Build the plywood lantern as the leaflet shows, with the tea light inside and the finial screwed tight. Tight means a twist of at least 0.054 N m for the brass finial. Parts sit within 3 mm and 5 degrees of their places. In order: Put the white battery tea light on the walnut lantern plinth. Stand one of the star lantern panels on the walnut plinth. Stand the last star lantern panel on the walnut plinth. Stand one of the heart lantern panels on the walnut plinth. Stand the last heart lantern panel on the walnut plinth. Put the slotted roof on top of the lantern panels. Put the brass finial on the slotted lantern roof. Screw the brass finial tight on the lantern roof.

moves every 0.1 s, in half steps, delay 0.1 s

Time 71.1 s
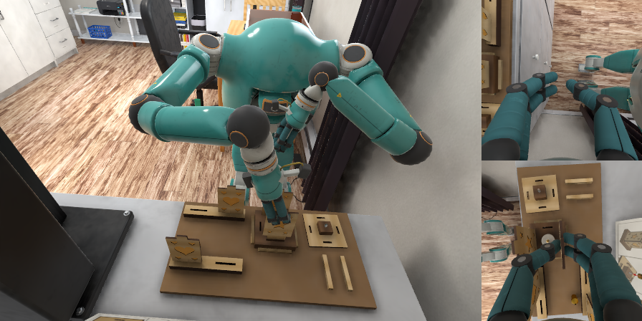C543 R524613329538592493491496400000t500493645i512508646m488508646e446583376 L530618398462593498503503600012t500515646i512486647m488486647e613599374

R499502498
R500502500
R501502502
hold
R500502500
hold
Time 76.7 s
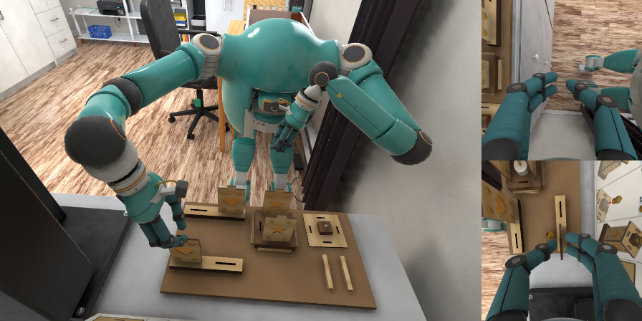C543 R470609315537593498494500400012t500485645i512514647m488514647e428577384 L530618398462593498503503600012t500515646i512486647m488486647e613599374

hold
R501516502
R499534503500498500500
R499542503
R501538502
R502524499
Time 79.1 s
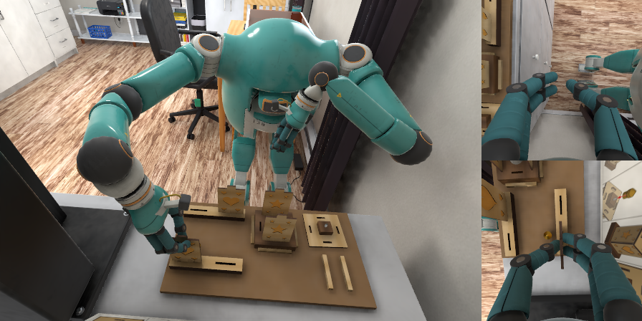C543 R470618315537593498495500400000t500492644i512507646m488507646e427581385 L530618398462593498503503600012t500515646i512486647m488486647e613599374

R513468508500514500500
R524478515500526500500
R531484518498532501500
R532488519498536501500
R535492520500538500500
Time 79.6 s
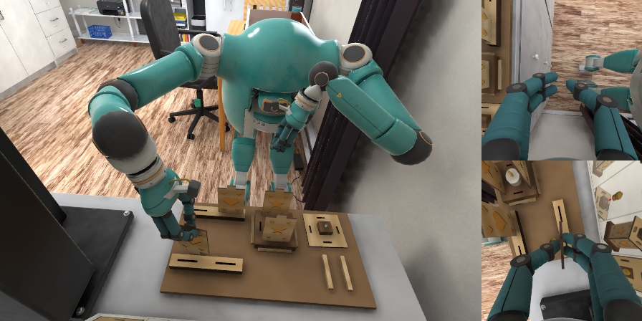C543 R475611318535593490475499403000t500492644i512507646m488507646e424579387 L530618398462593498503503600012t500515646i512486647m488486647e613599374

R536494521500538500500
R538496520500536500500
R538498520500536500500
R538498520498536501500
R536500521498538501500
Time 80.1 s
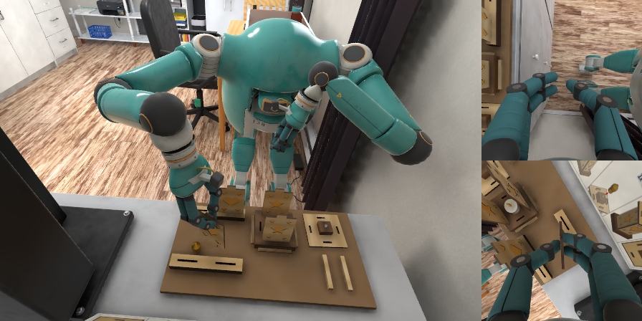C543 R485610323529593478443498418000t500492644i512507646m488507646e422579389 L530618398462593498503503600012t500515646i512486647m488486647e613599374

R538500520500538500500
R537500519500538500500
R538500520500536500500
R538500520500536500500
R538498520498538501500
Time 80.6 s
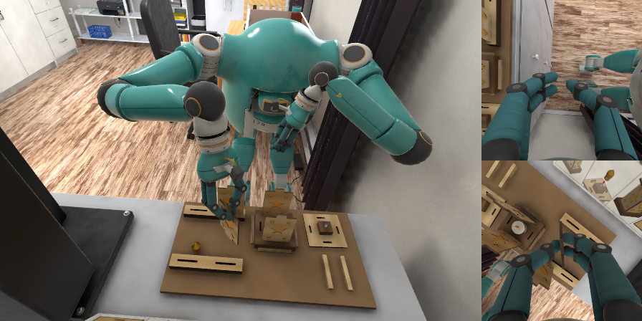C543 R495610329519593469418497443000t500492644i512507646m488507646e425579387 L530618398462593498503503600012t500515646i512486647m488486647e613599374

R538500520499538503500
R538500520499538503500
R538500520498538501500
R537498519500536500500
R537500519500536500500e543478478
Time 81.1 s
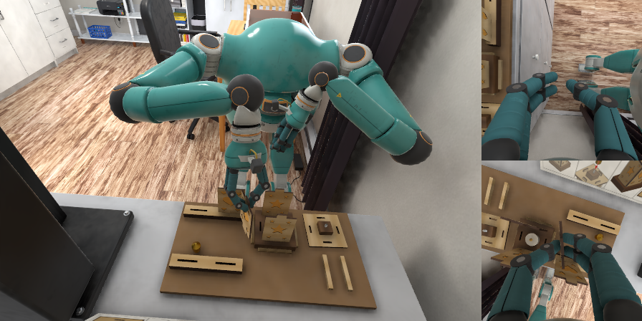C543 R505610334505593463403496475000t500492644i512507646m488507646e435578381 L530618398462593498503503600012t500515646i512486647m488486647e613599374

R537500519498538501500e542460479
R537500519498536501500e547462480
R529504514500528500500e540476485
R518506509500520500500e528484491
R509510506e512488497
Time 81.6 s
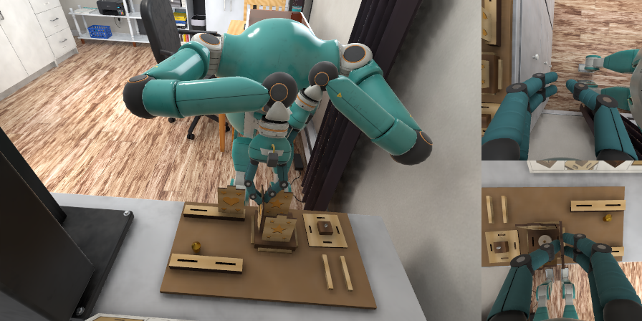C543 R514610339493593463400495506000t500492644i512507646m488507646e446571375 L530618398462593498503503600012t500515646i512486647m488486647e613599374

R504508502500502500500e500490500
R500508500e500496500
hold
R500502500
hold
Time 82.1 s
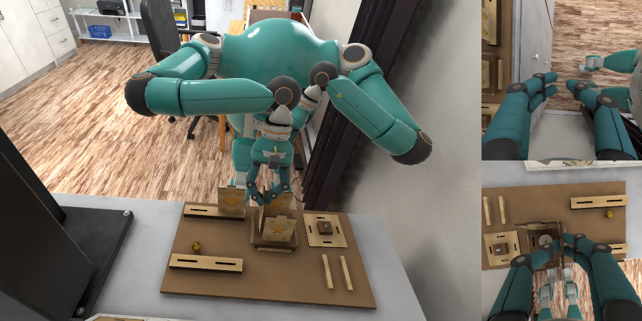C543 R515612339492593463401495509000t500492644i512507646m488507646e448569375 L530618398462593498503503600012t500515646i512486647m488486647e613599374

R500502500
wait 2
R501502502
R504502502
hold
R502502499
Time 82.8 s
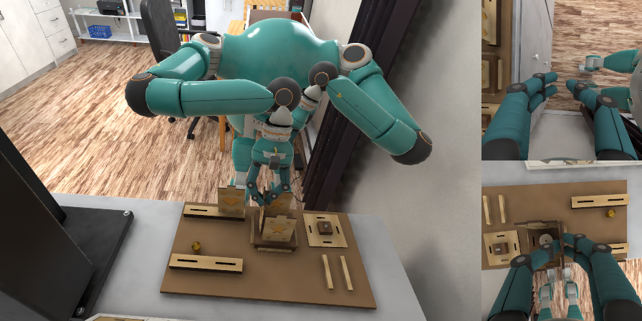C543 R515613339492593463400495508000t500492644i512507646m488507646e448569375 L530618398462593498503503600012t500515646i512486647m488486647e613599374

hold
R500502500
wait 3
R500502500
R501506502
R501508502
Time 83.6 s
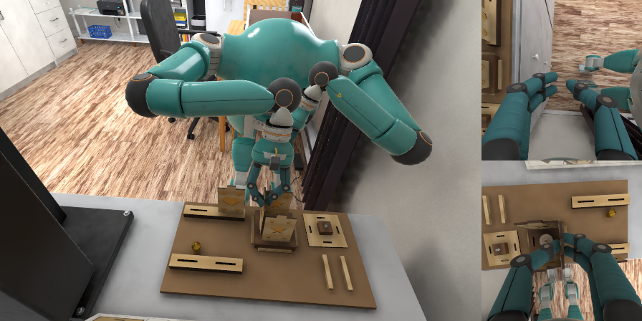C543 R516613339492593463400495508000t500492644i512507646m488507646e448569375 L530618398462593498503503600012t500515646i512486647m488486647e613599374

R500506500
R500506500
hold
hold
hold
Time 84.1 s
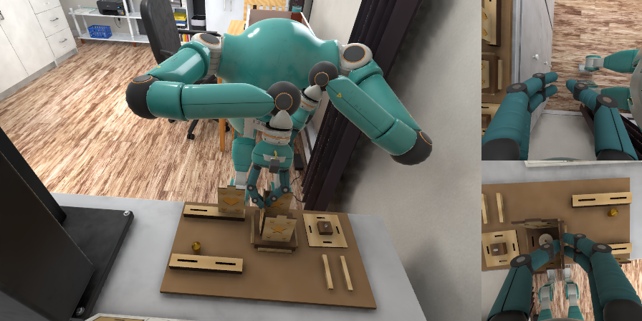C543 R516615339492593464400495508000t500492644i512507646m488507646e448570375 L530618398462593498503503600012t500515646i512486647m488486647e613599374

R500508500
R500518500
R500516500
R500508500
hold
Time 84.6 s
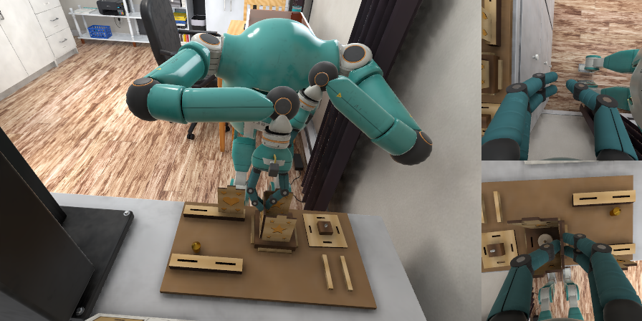C543 R516618339492593463400495508000t500492644i512507646m488507646e448572375 L530618398462593498503503600012t500515646i512486647m488486647e613599374

hold
Rt500510496i500492497m500492497
R500500500t500499500i500499500m500499500
Rt500498500i500501500m500501500
Rt500497500i500503500m500503500
Rt500497499i500504499m500504499
Ri500504500m500504500
Rt500498500m500504500
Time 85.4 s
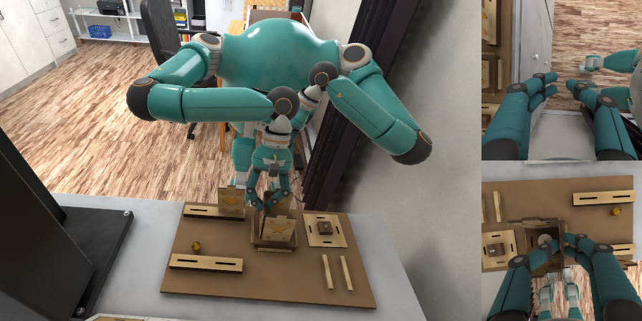C543 R516618339492593464400495508004t500488645i512510646m488510646e448572375 L530618398462593498503503600012t500515646i512486647m488486647e613599374

Rt500498501i500503501
R500494500t500498501m500502500
R500482500
R499470498i500501500
R499464498t500499500
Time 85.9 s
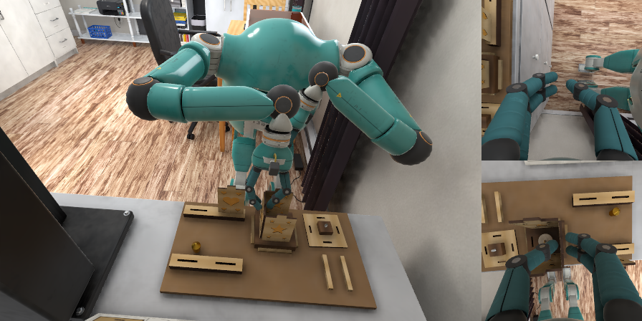C543 R516616339492593463400495508011t500486645i512514647m488514646e448571375 L530618398462593498503503600012t500515646i512486647m488486647e613599374

R498466501500492500500
R497476502503480501500
R492484503503470501500
R487490506502466499500
R484496508502464499500
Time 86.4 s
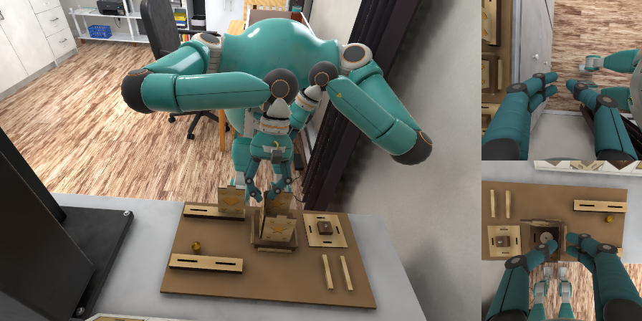C543 R515608340497593464400495495012t500485645i512514647m488514646e445567376 L530618398462593498503503600012t500515646i512486647m488486647e613599374

R481498508502462499500
R481500508502462499500
R481498511502464499500
R481498511503464501500
R481498508503464501500
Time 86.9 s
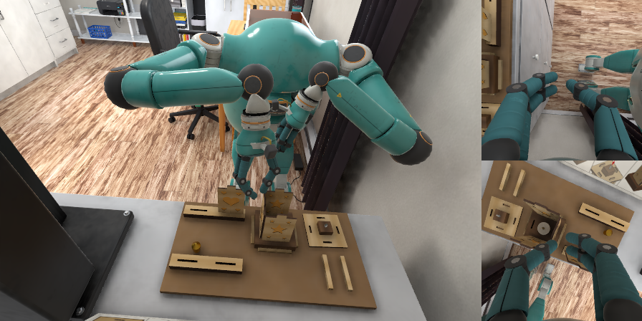C543 R510608342510593466408496461012t500485645i512514647m488514646e434568381 L530618398462593498503503600012t500515646i512486647m488486647e613599374

R481500508503464498500
R481500508503462498500
R481498508502462499500
R481498508502464499500
R481500508503464501500
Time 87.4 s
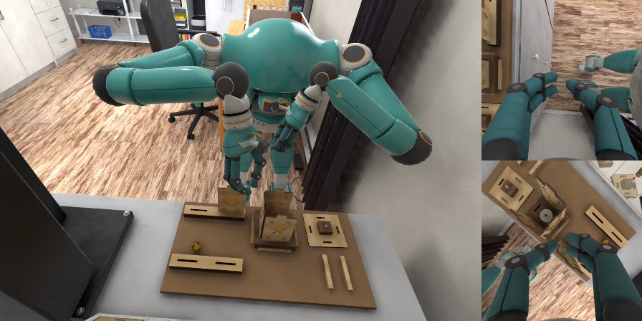C543 R505607345522594473428497431012t500485645i512514647m488514646e425569386 L530618398462593498503503600012t500515646i512486647m488486647e613599374

R481498508503464501500
R481498508502464499500
R482500510502462499500
R482502510502462499500
R483502507502464499500
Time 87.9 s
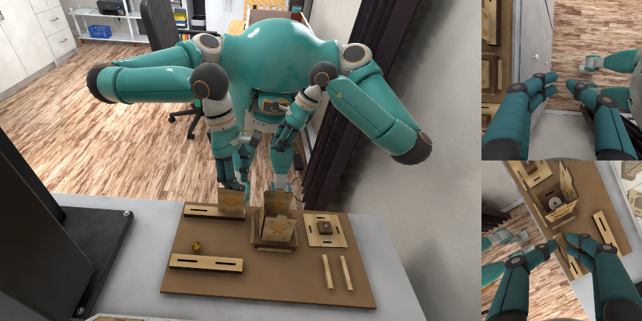C543 R500607347530594484456498410012t500485645i512514647m488514646e420571390 L530618398462593498503503600012t500515646i512486647m488486647e613599374

R483502507502464499500
R483504507503464501500
R484506506503468501500
R489504505502476499500e494498506
R492504503500484500500
